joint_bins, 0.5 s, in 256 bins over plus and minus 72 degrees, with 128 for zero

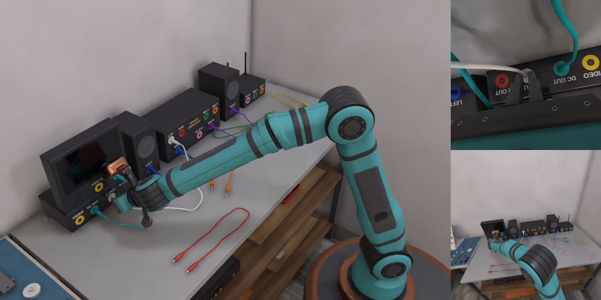R joints -38 17 102 -71 35 94, 818 433 41, 83 -5 -56, 6 100 0, 11. Camera -18 1035 955, 45 -66 -60, -83 -56 -2

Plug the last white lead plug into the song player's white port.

128 128 128 128 128 128 0
